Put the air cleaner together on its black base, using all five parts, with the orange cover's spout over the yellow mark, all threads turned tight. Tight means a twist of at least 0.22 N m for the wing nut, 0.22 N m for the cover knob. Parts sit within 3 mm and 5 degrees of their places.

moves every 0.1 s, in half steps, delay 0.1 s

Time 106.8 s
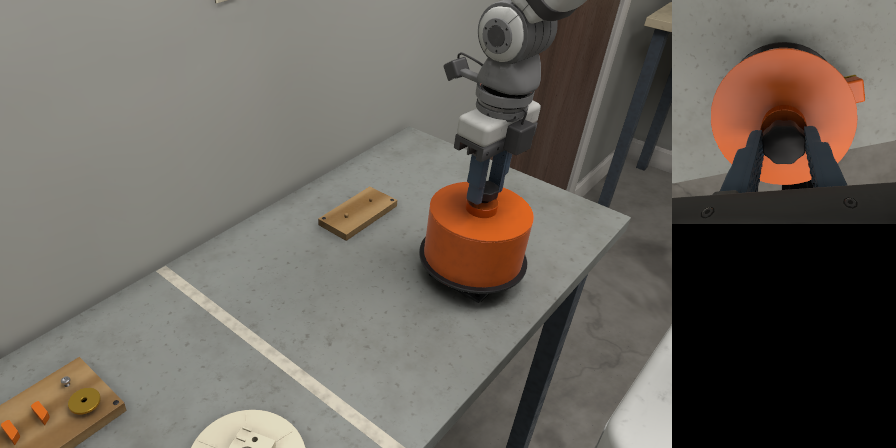C536 R560619425501600500589500546034e597488380

R500500500499626502500
R500500500500626503500
R500500500500626503500
R500500500500626503500
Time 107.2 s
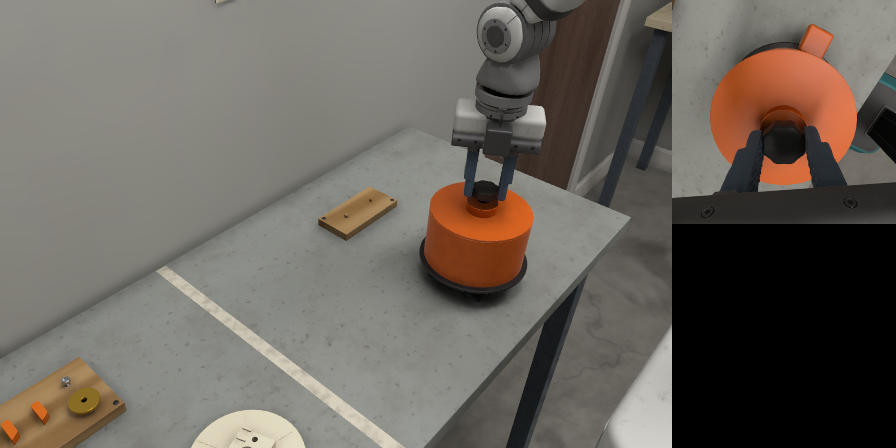C536 R560619425501600500586499449034e597488380

R500500500500626503500
R500500500500626503500
R500500500500626503500
R500500500500626503500
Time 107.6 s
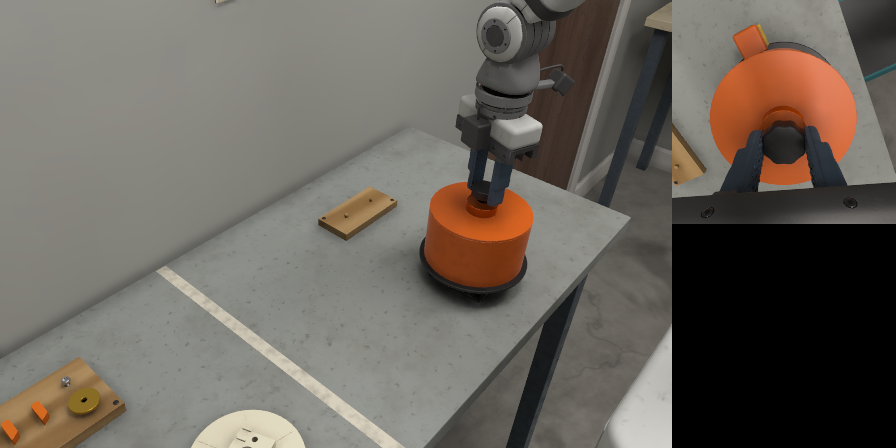C536 R560619425501600499525499403034e597488380

R500500500502626501500
R500500500500616500500
R500500500500576500500
hold
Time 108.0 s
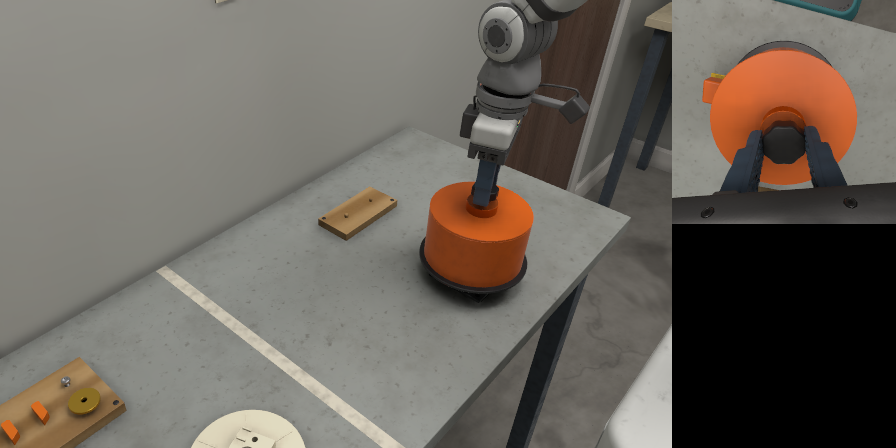C536 R560619425500600500445500417034e597488380

hold
hold
R500500500500500500510
hold
hold
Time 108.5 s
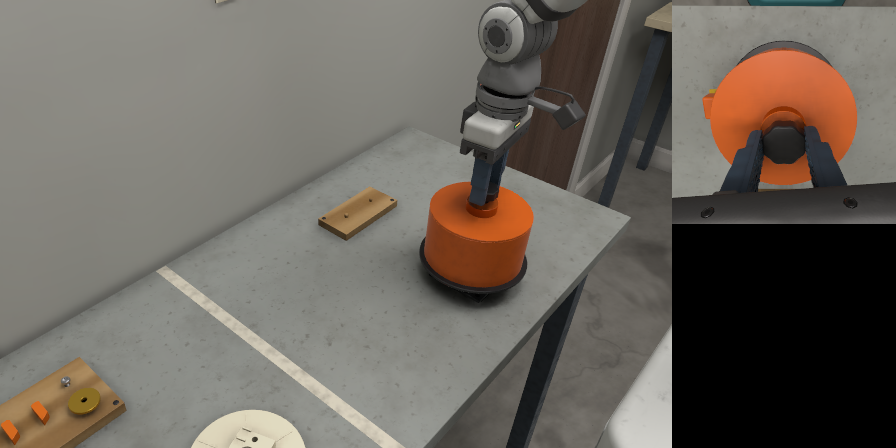C536 R560619425500600500440500420036e597488380

hold
R500500500500474500500
R500500500500426500500
R500500500501390498500
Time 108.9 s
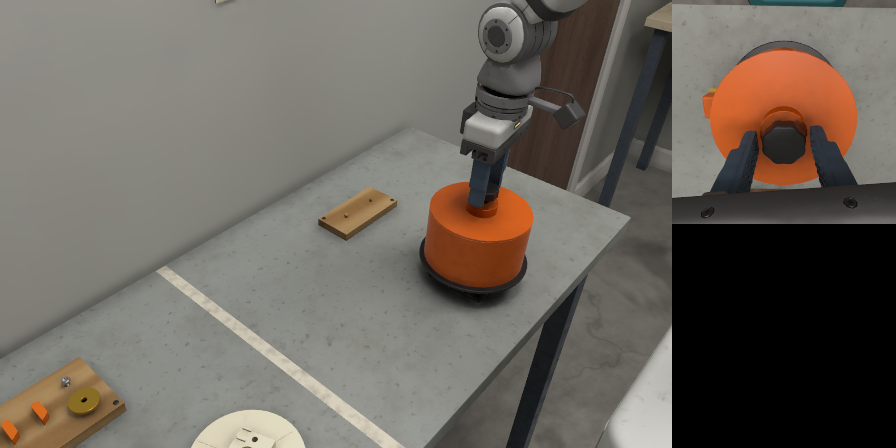C536 R560619425500600500460500409044e597488380

R500500500503376500500
R500500500500374500500
R500500500500374500500
R500500500500374500500
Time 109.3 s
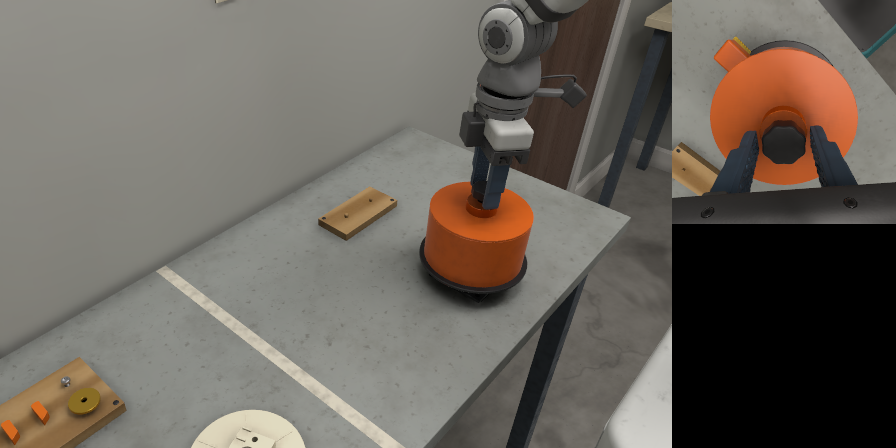C536 R560619426500600500535500406044e597488380

R500500500501374498500
R500498500501376498500
R500500500501376498500
R500500500500374500500
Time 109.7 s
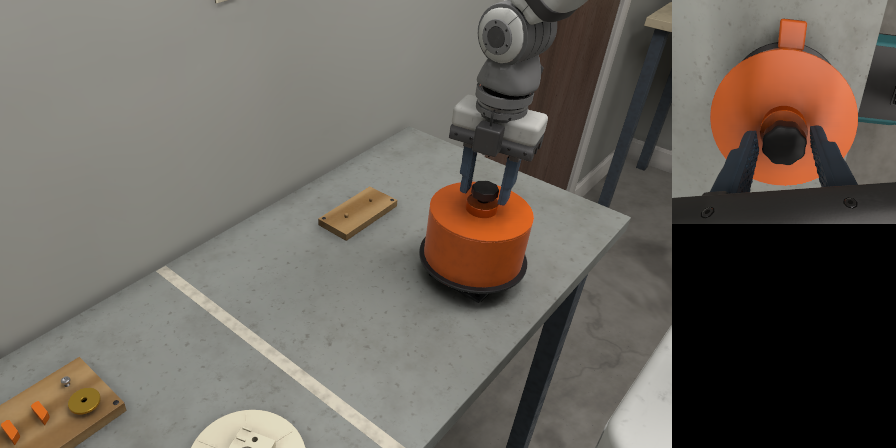C536 R560619426500600500595500469044e597488380

R501500498500374500500
R500498500500374500500
R500500500501374498500
R500500500501374498500
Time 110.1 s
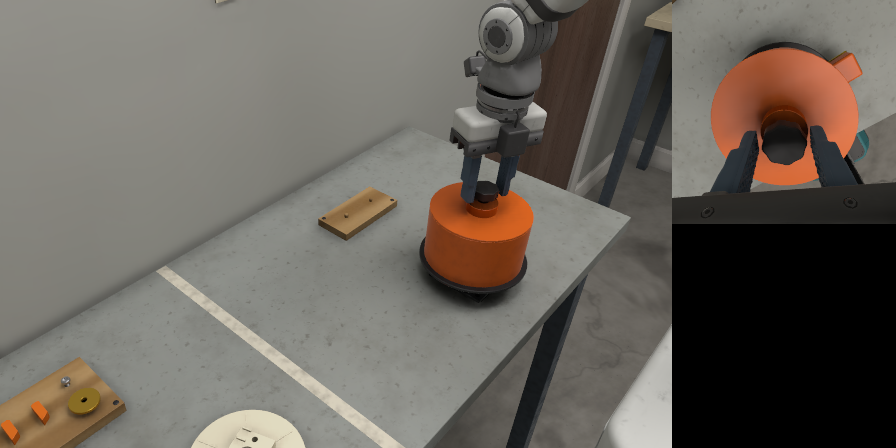C536 R560619425500600500584500555044e597488380

R500500500501374498500
R500498500500374500500
R500500500500376500500
R500500500500376500500
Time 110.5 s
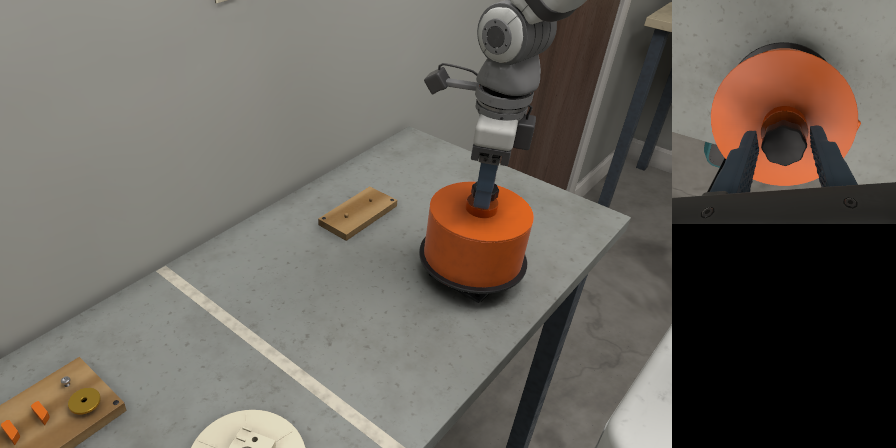C536 R560619425500600499509501600044e597488380

R500500500503374500500
R500500500503374500500
R501500498501374498500
R500500500501374498500
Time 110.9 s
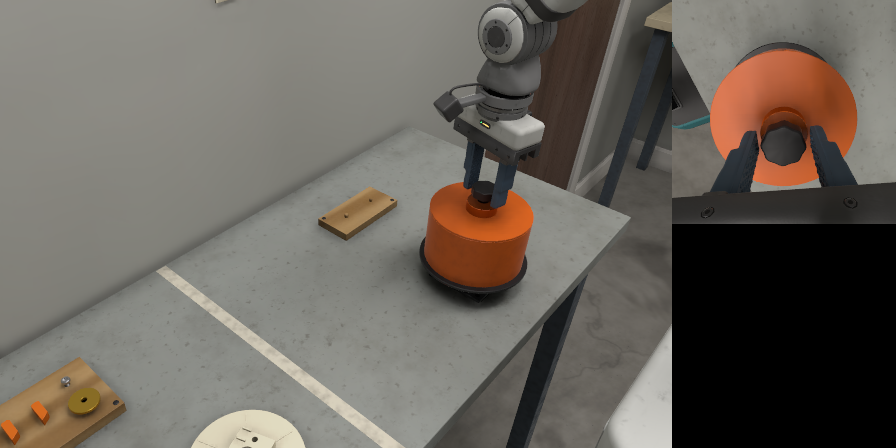C536 R560619425500600500421500561044e597488380

R500500500500374500500
R500498500500374500500
R502498501501376498500
R500500500501402498482
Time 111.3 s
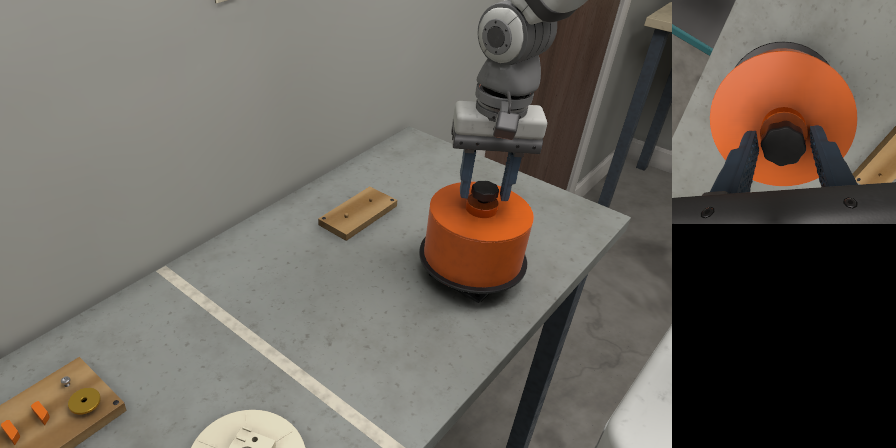C536 R560619426500600500401500487044e597488380

R500500500500448500500
R500500500
hold
hold
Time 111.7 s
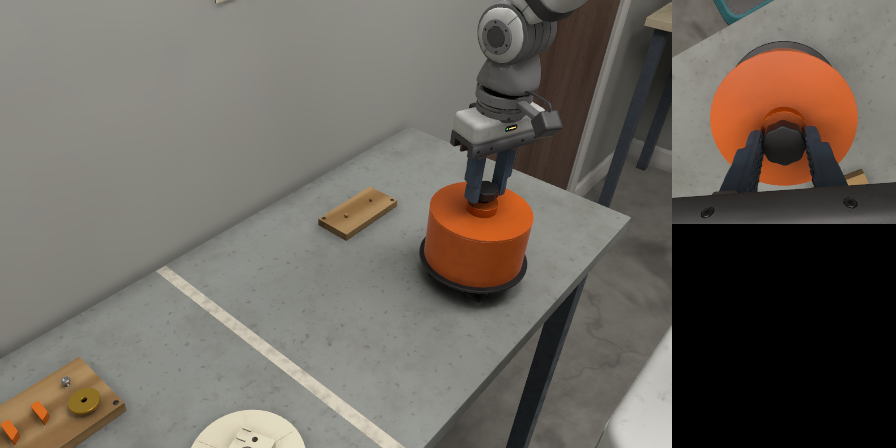C536 R560619425501600500411500455034e597488380

hold
R500500500500528500500
R500500500499576502490
R500500500499610502500
R500500500499624502500
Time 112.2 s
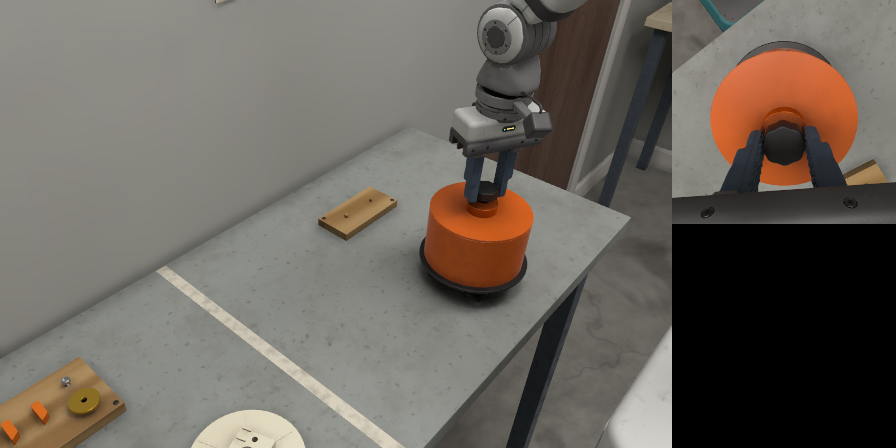C536 R560619425501600500401501488034e597488380

R500500500500626503500
R500500500500626503500
R500500500500626503500
R500500500500626503500
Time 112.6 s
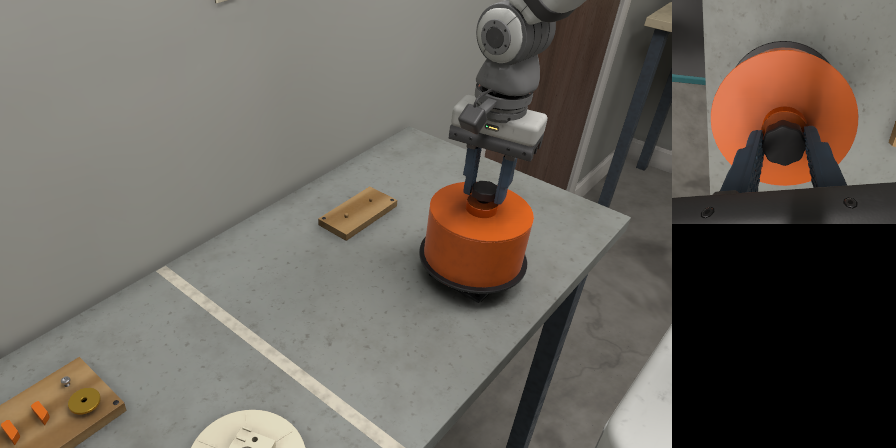C536 R560619425501600500428501569034e597488381

R500500500500626503500
R500500500500626503500
R500500500500626503500
R500500500500626503500
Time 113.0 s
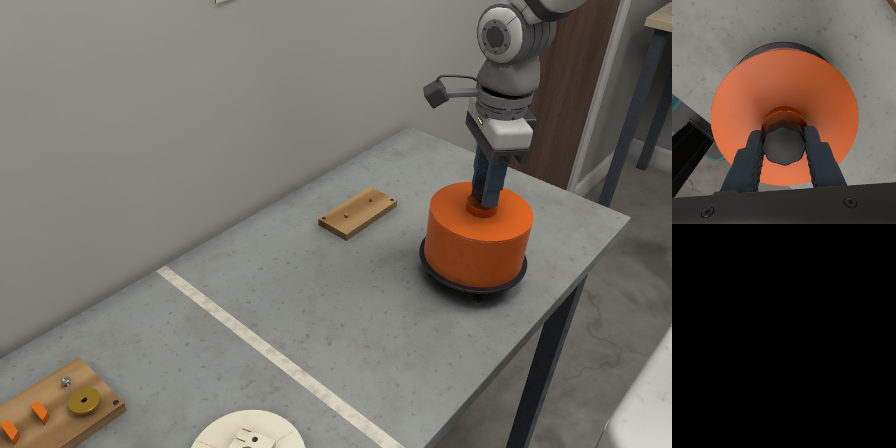C536 R560619425500600500509500600034e597488380

R500500500500626500500
R500500500499626502500
R500500500499626502500
R500500500499626502500
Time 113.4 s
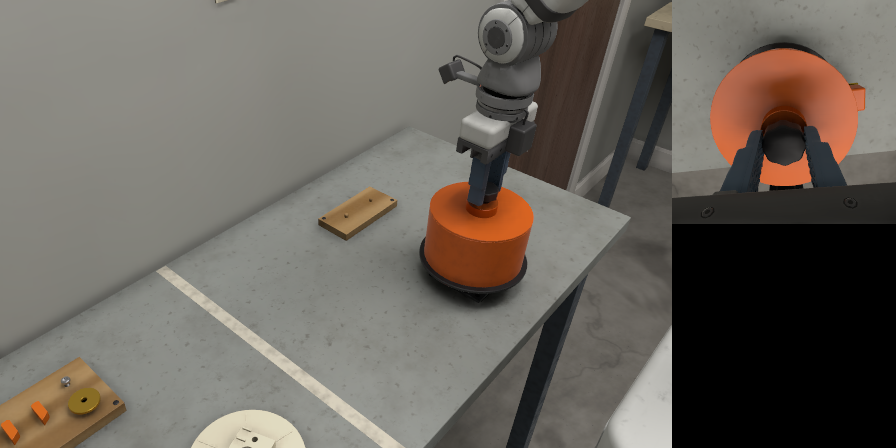C536 R560619426500600500589500545034e597488380

R500500500499626502500
R500500500499626502500
R500500500498626503500
R500500500499626504500
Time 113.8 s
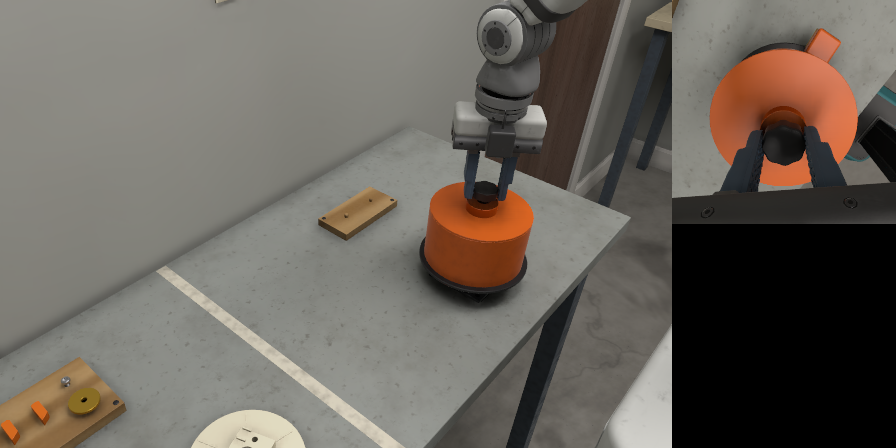C536 R560619426501600500595499469034e597488381

R500500500500626503500
R500500500500626503500
R500500500500626503500
R500500500500626503500
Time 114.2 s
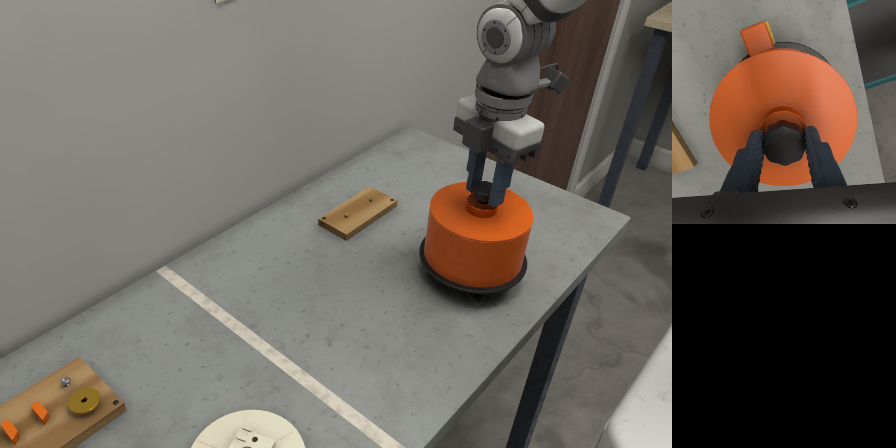C536 R560619426501600499535499406034e597488381

R500500500502626501500
R500500500502626501500
R500500500500598500500
R500500500500550500500
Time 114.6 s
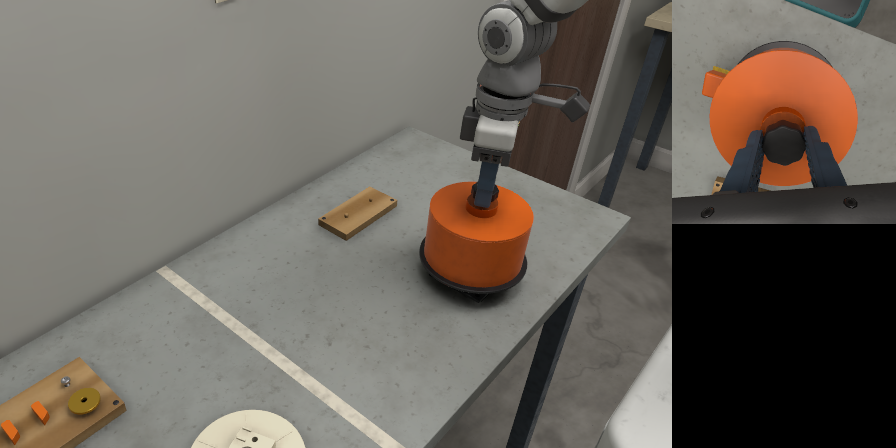C536 R560619425500600500450500414034e597488381

hold
R500500500500502500500
hold
hold
R500500500500500500510
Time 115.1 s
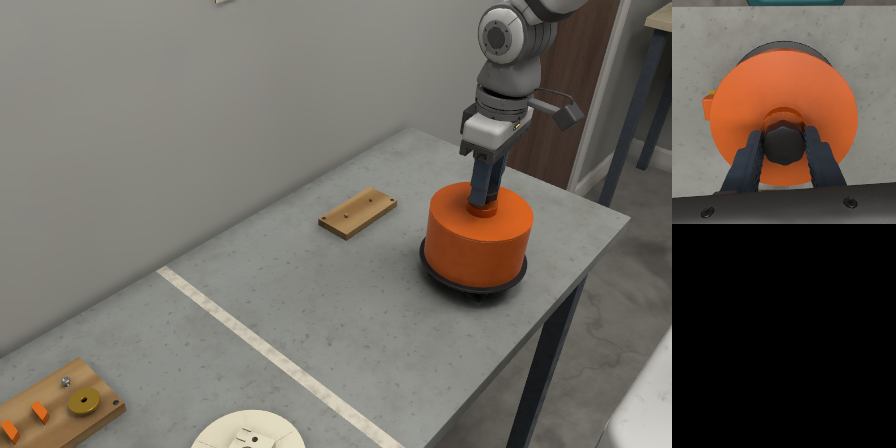C536 R560619425500600500439500421034e597488380

hold
hold
hold
R500500500500472500500
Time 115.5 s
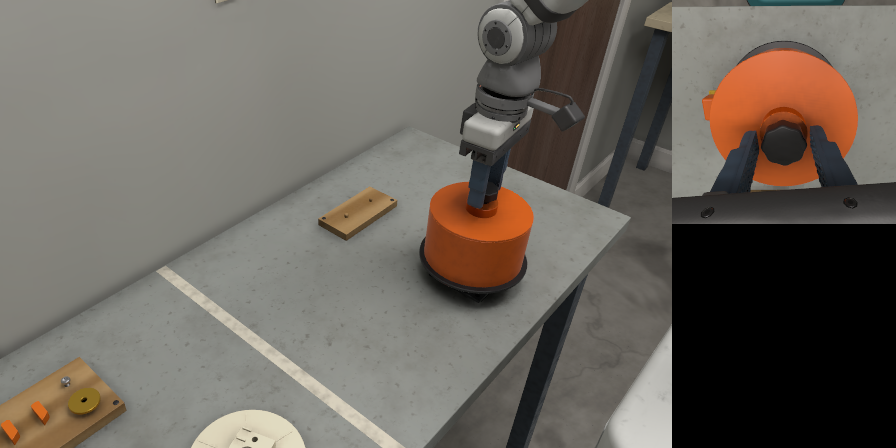C536 R560619425500600500439500421044e597488381

R500500500500426500500
R500500500500390500500
R500498500503376500500
R500498500503374500500
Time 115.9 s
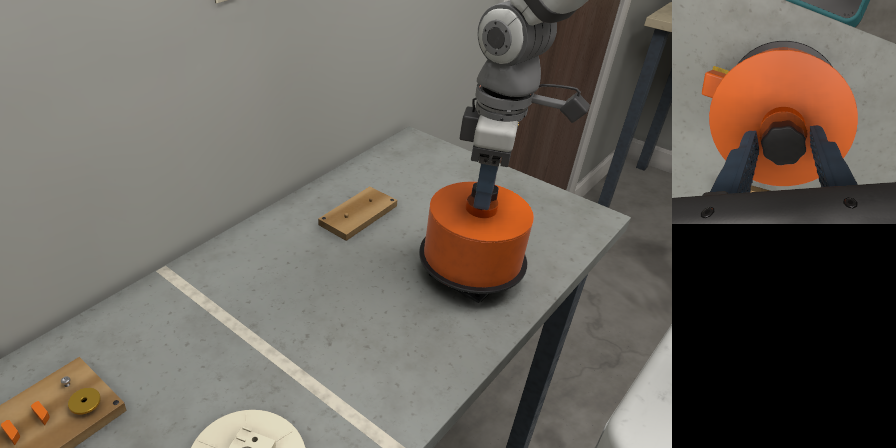C536 R560619426500600500490500400044e597488380

R500500500501374498500
R500500500498374499500
R500500500500374500500
R500498500500374500500
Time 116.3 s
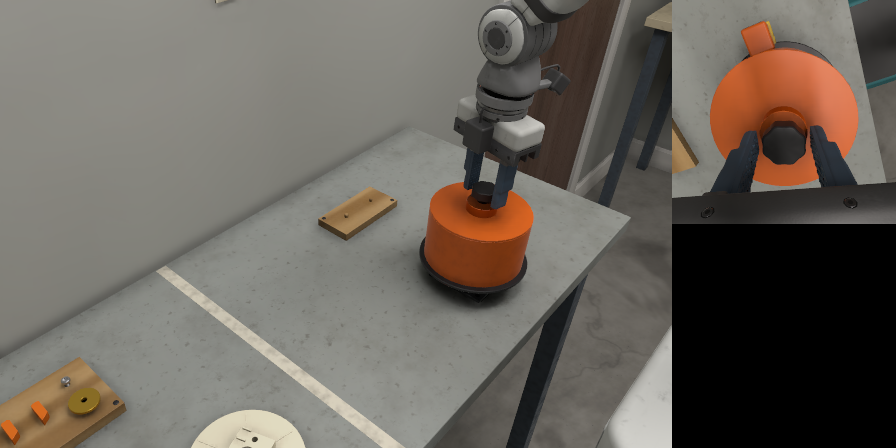C536 R560619426500600500572500431044e597488380

R501498498501374498500
R500500500501374498500
R500500500501374498500
R500500500500374500500
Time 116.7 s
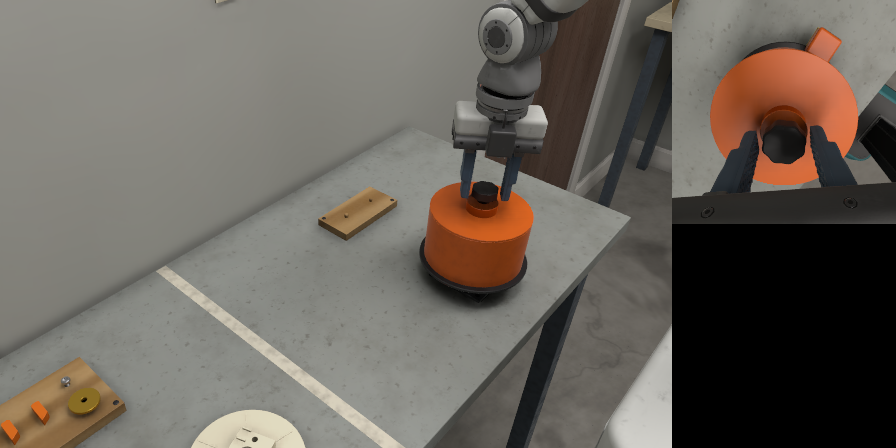C536 R560619425500600500599500513044e597488380

R500500500500374500500
R500500500501374498500
R500500500503374500500
R500498500500374500500
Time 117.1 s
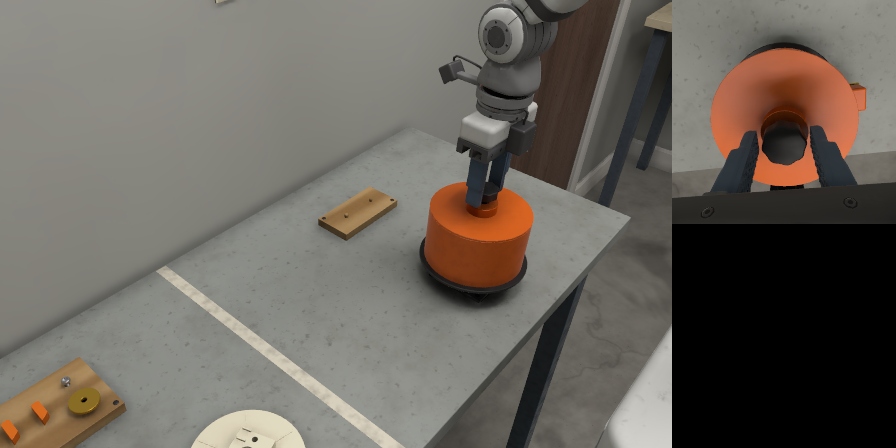C536 R560619426500600500551500586044e597488380

R500498500500376500500
R500500500501376498500
R500500500503374500500
R500500500501374498500
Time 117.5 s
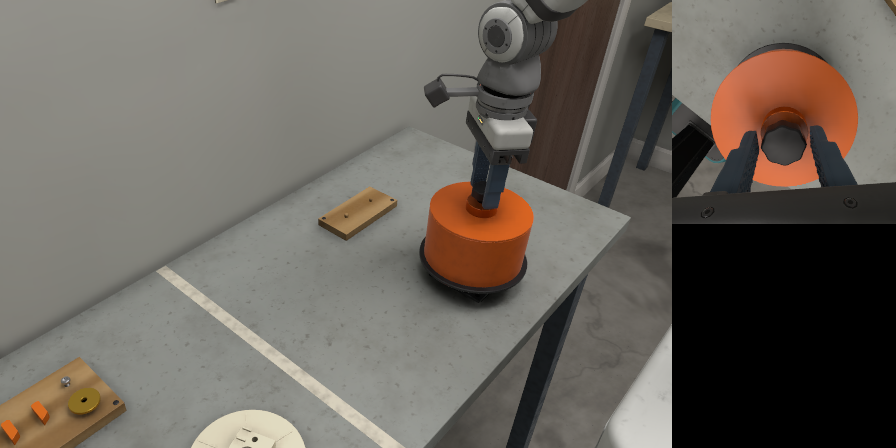C536 R560619425500600500466500594044e597488380

R502498501501374498500
R500500500501374498500
R501500498500374500500
R501500498500374500500
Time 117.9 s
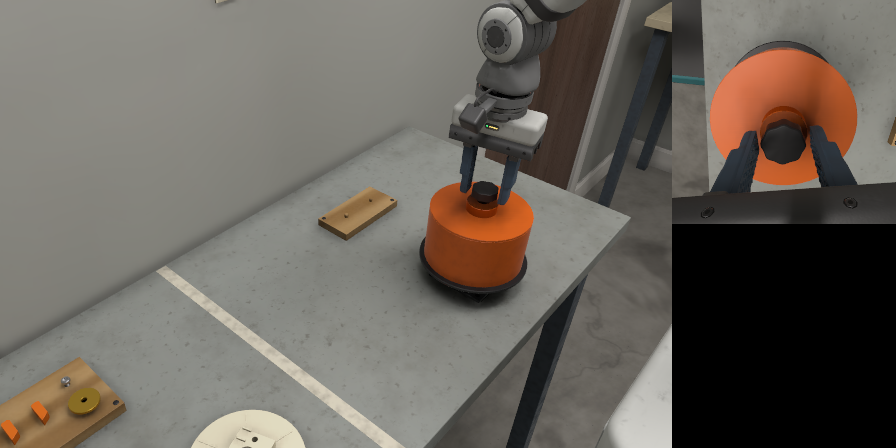C536 R560619426500600500405500531044e597488380

R500498500500374500500
R500498500500402500482
R500500500500448500500
hold
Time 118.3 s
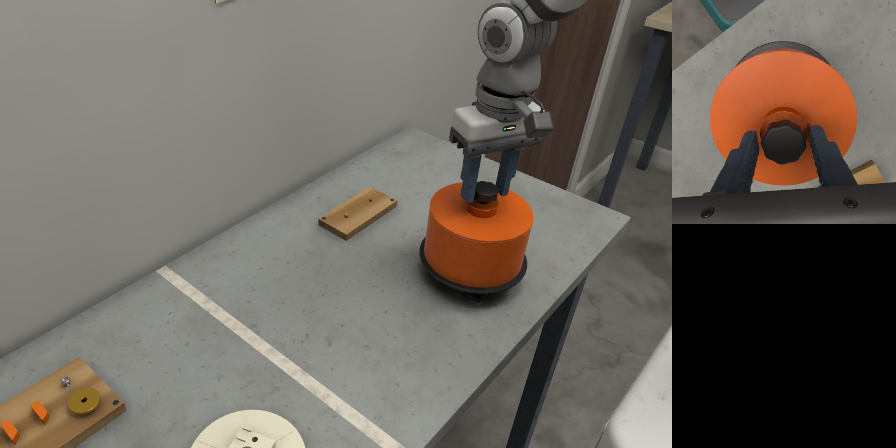C536 R560619425500600500410500457043e597488380

hold
hold
hold
R500500500500528500500
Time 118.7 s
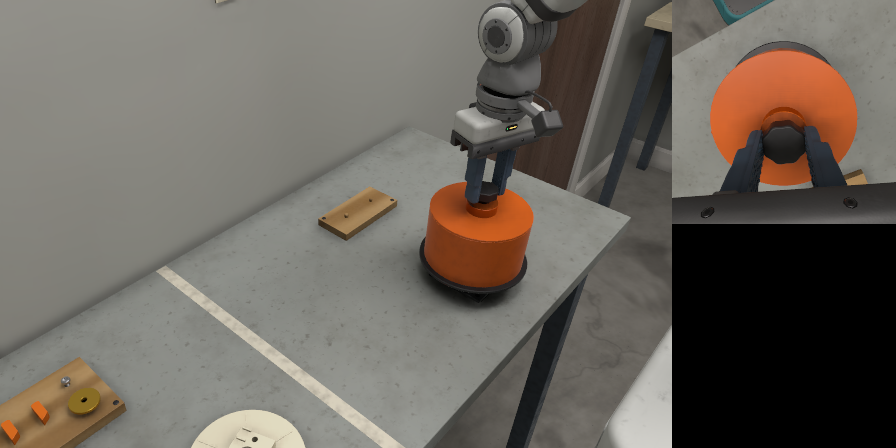C536 R560619425500600500411500454034e597488380

R500500500500576500500
R500500500500610500500
R500500500500624500500
R500500500499626502500
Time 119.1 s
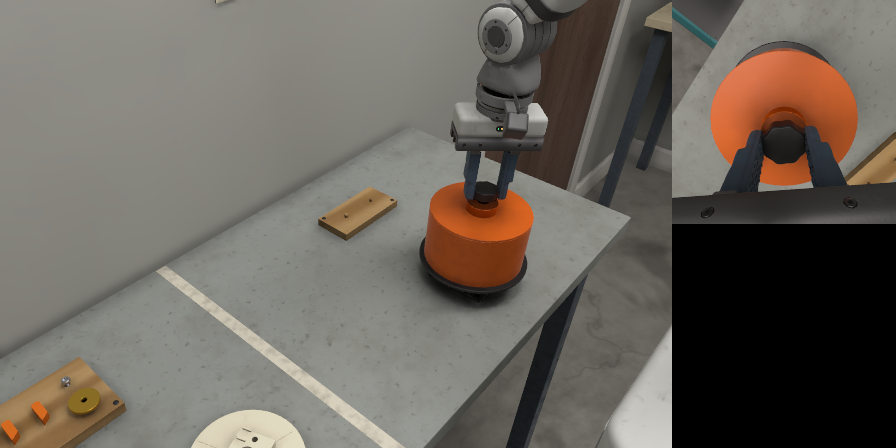C536 R560619425500600500402500520034e597488380

R500500500499626502500
R500500500499626502500
R500500500500626500500
R500500500500626500500
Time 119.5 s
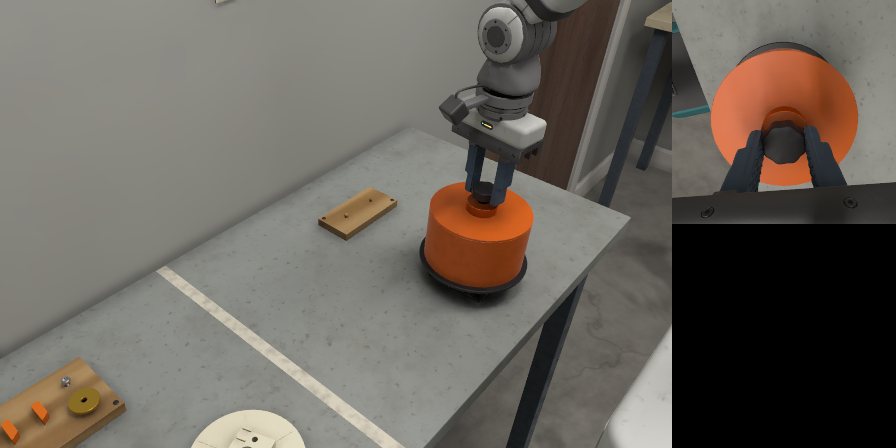C536 R560619425500600500465500594034e597488380

R500500500499626502500
R500500500499626502500
R500500500499626502500
R500500500499626502500
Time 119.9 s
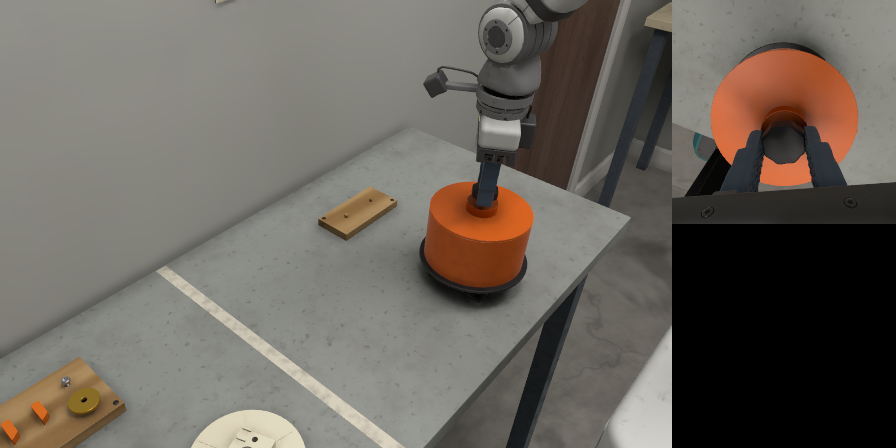C536 R560619426500600500541500591034e597488380

R500500500499626502500
R500500500499626502500
R500500500499626502500
R500500500498626503500
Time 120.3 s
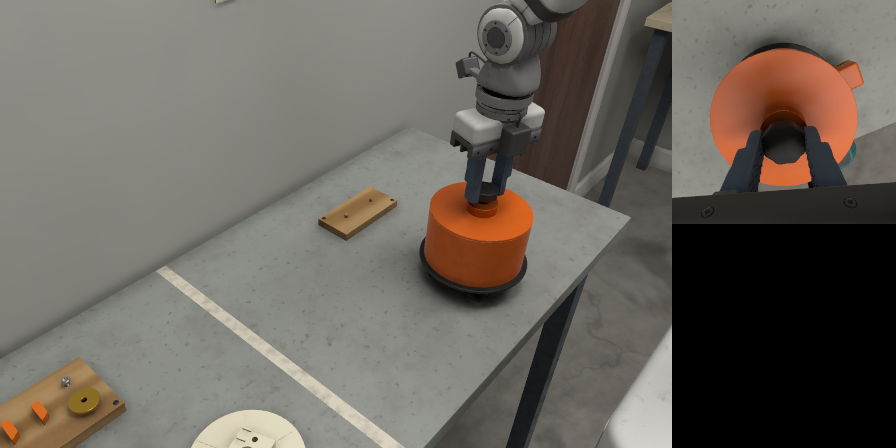C536 R560619426501600500597499525034e597488380

R500500500498626503500
R500500500499626504500
R500500500500626503500
R500500500500626503500
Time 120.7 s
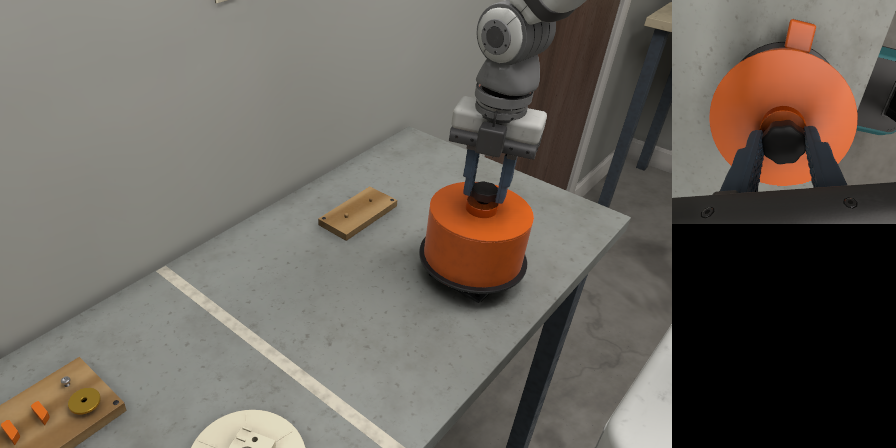C536 R560619426501600500580499440034e597488381

R500500500500626503500
R500500500500626503500
R500500500502626501500
R500500500502626501500
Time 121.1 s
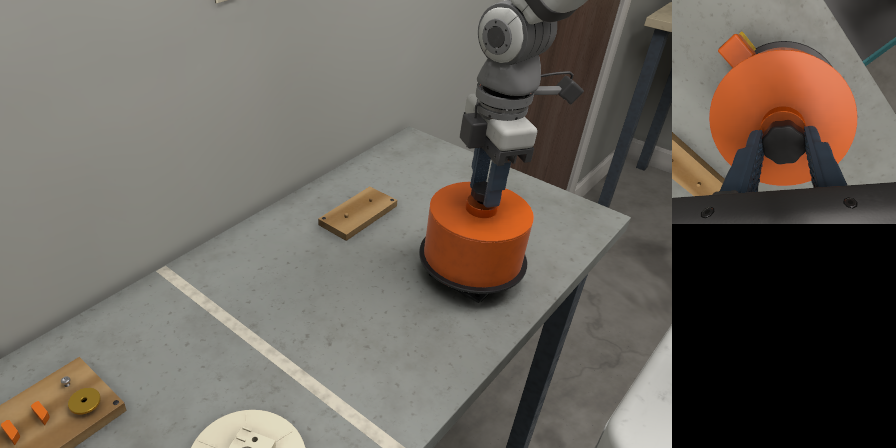C536 R560619425500600500503500400034e597488381

R500500500500626500500
R500500500500598500500
R500500500500550500500
hold
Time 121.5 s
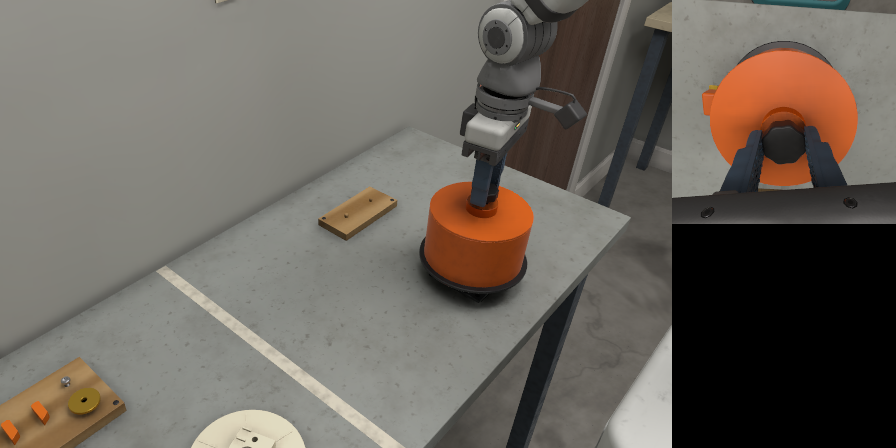C536 R560619425500600500440500420034e597488380

R500500500500502500500
hold
hold
R500500500500500500510
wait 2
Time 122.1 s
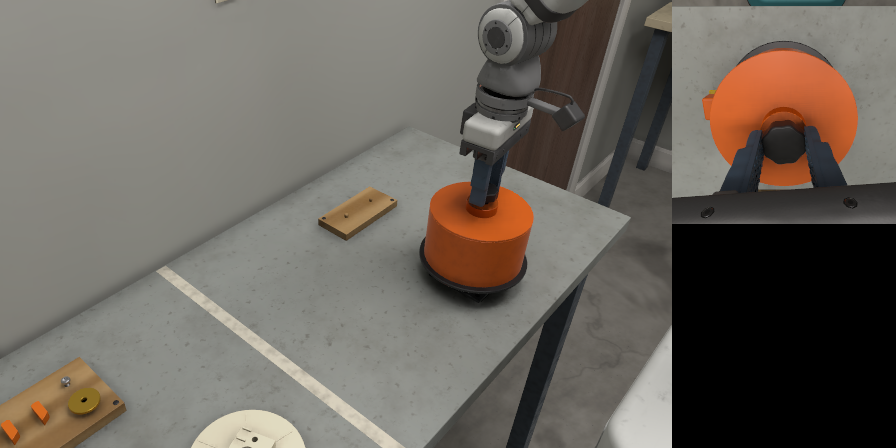C536 R560619425500600500440500420034e597488380

hold
hold
hold
R500500500500474500500
R500500500500426500500
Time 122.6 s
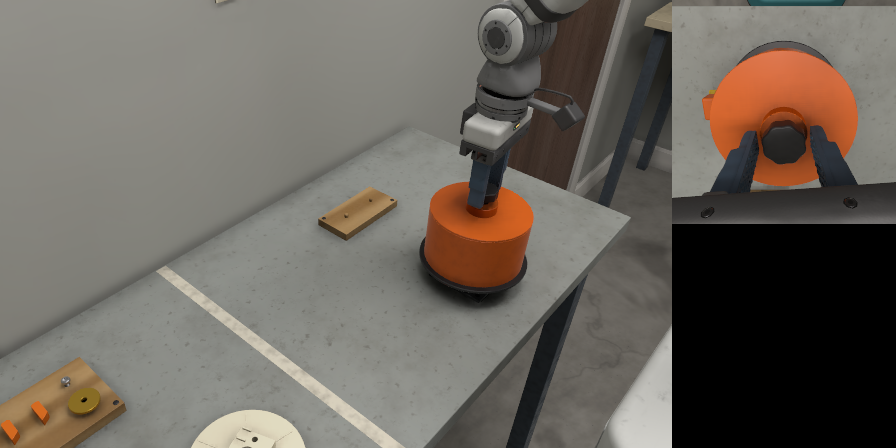C536 R560619425500600500445500417044e597488381

R500500500500388500500
R500500500503376500500
R500500500503374500500
R500500500501374498500
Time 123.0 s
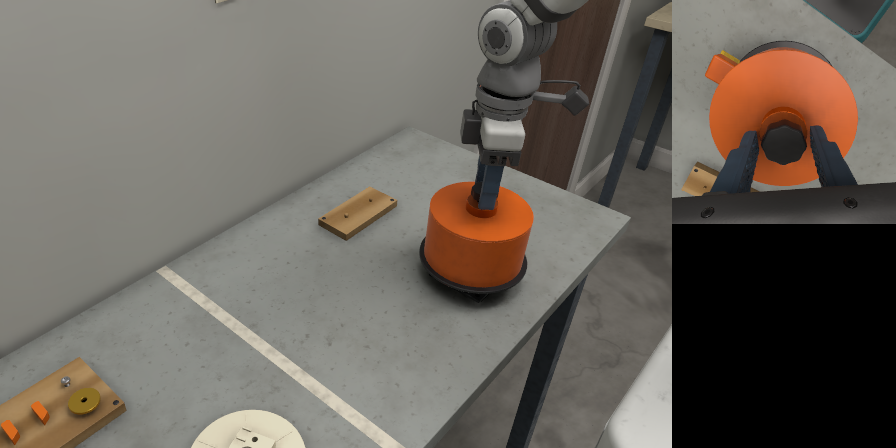C536 R560619426500600501513501401044e597488380

R500500500498374499500
R500500500500376500500
R500498500500376500500
R501498498501374498500
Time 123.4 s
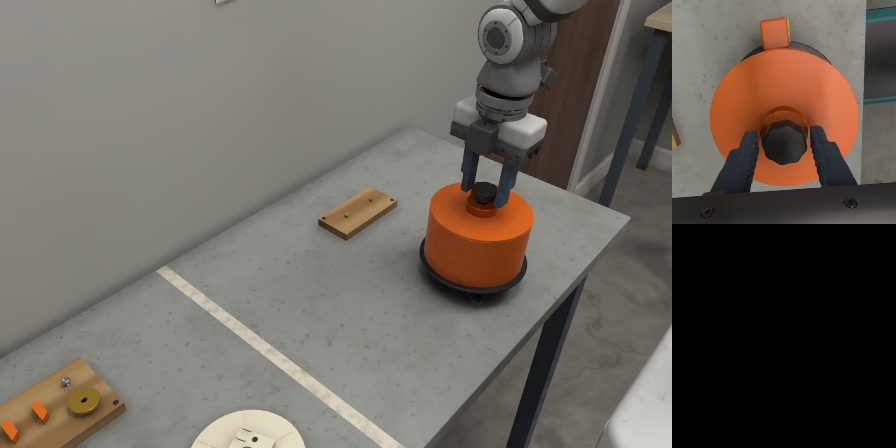C536 R560620426500600500585500448044e597488381

R500500500501374498500
R500500500501374498500
R500500500500400500482
R500500500500448500500
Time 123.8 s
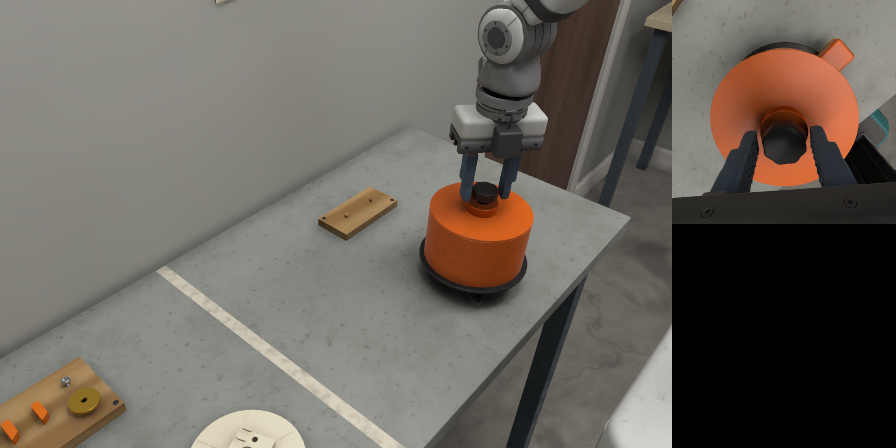C536 R560619425500600500592500540044e597488380

hold
hold
hold
hold
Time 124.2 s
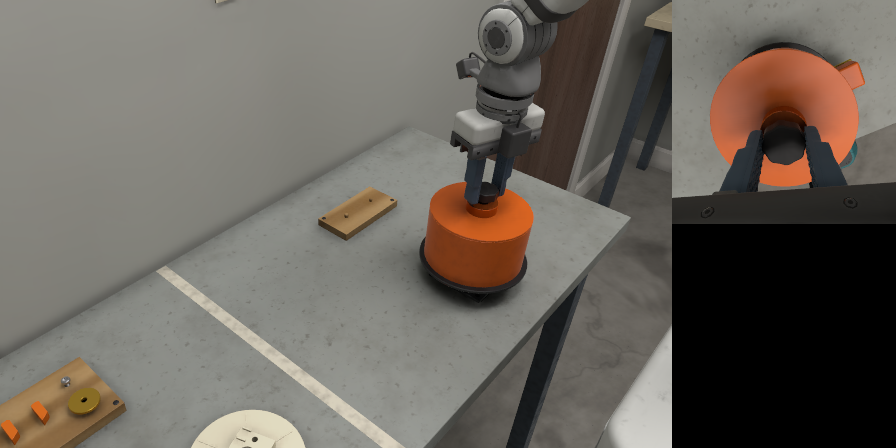C536 R560619426500600500589500545034e597488381

R500500500500526500500
R500500500500572500500
R500500500499606502490
R500500500499618502500
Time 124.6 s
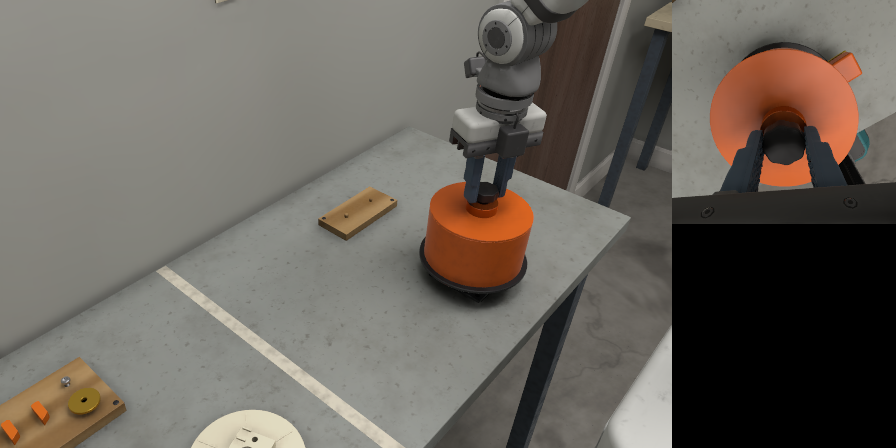C536 R560619426500600500599500515034e597488381

R500500500499620502500
R500500500499622502500
R500500500499622502500
R500500500500620503500
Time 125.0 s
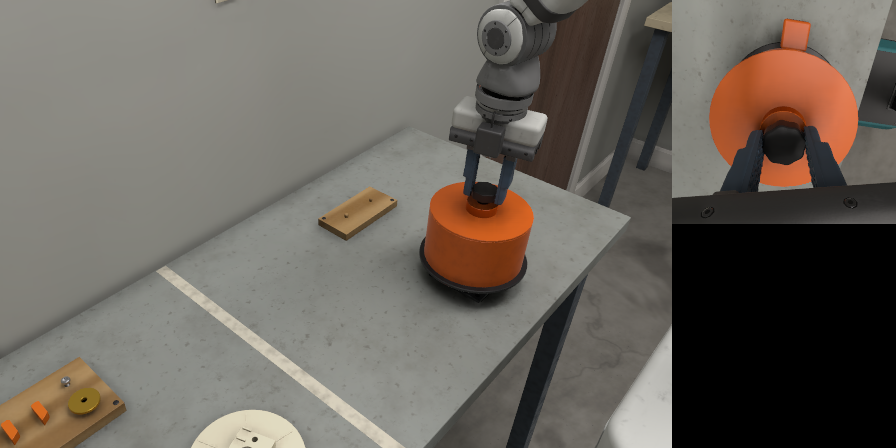C536 R560620426501600500568499427034e597488381

R500500500500606503500
R500500500500582503500
R500500500502564501500
R500500500500558500500
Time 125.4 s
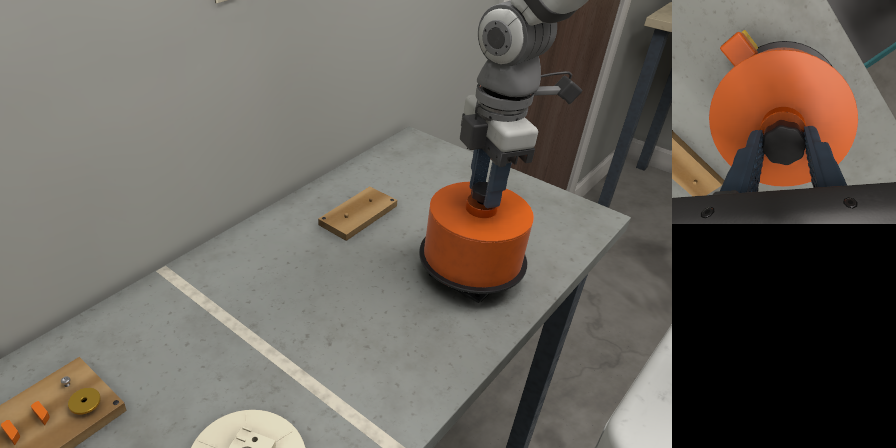C536 R560620426500600500518500402034e597488381

R500500500500558500500
R500500500500558500500
R500500500500546500500
R500500500500526500500
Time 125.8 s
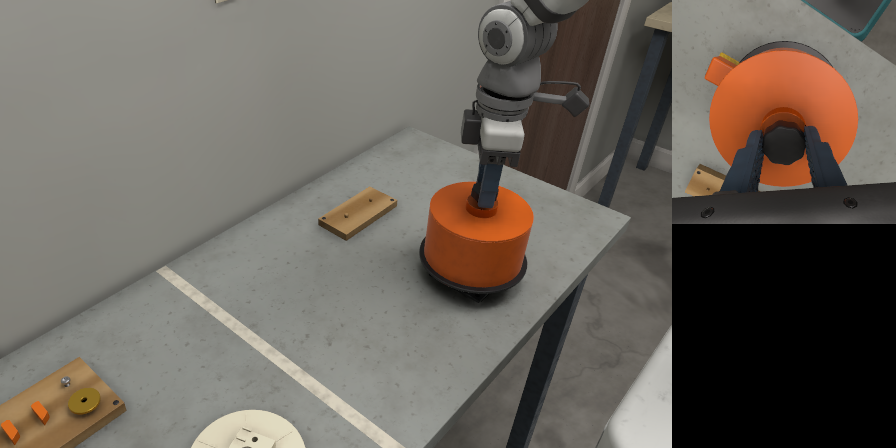C536 R560620425500600500480500402034e597488381

hold
hold
R500500500500504500510
hold
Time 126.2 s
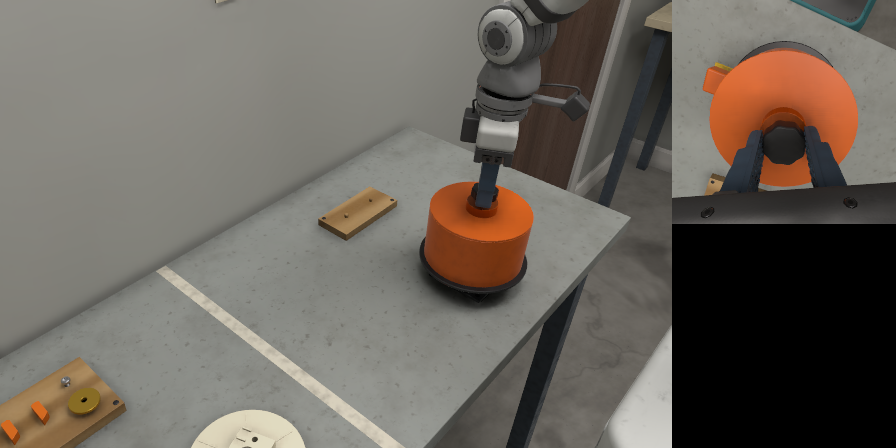C536 R560619425500600500474500403034e597488381

hold
hold
hold
hold
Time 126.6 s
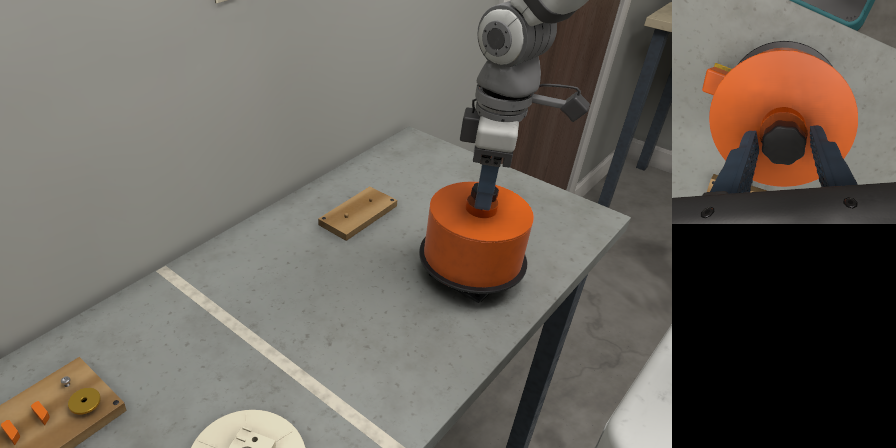C536 R560620425500600500473500404044e597488381

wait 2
R500476500500500500540
R501448498500500500540
R506422492500500500540
R512410484500500500540
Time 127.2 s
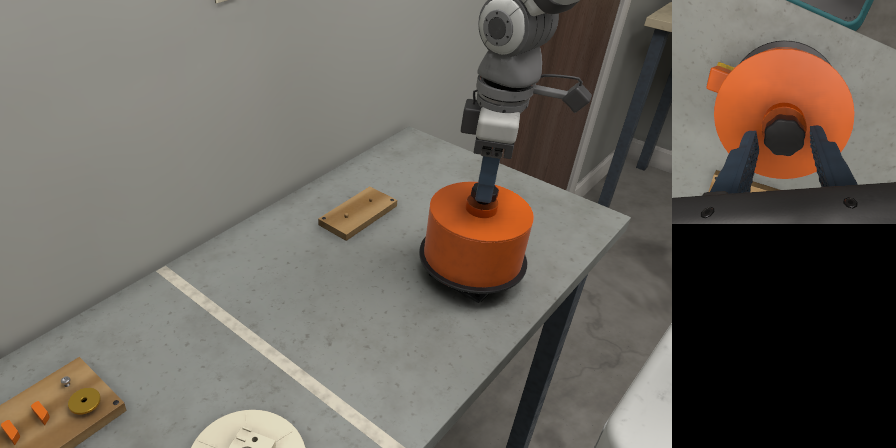C536 R560613425500600500473500404052e602485375

R523410472500500500540
R533420462500500500540
R534442460500500500536
R526462467
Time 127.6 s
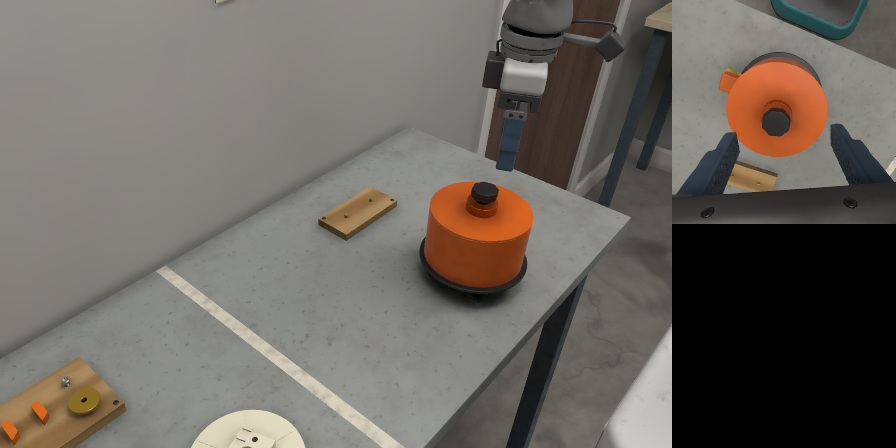C536 R565595419500600501473501404088e614481360

R514482481
hold
hold
hold
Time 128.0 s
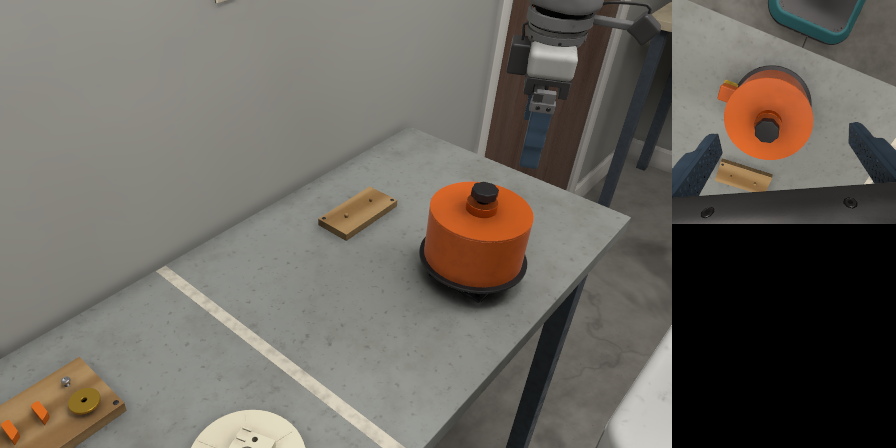C536 R568592416500600501473501404110e617481357

hold
hold
hold
hold
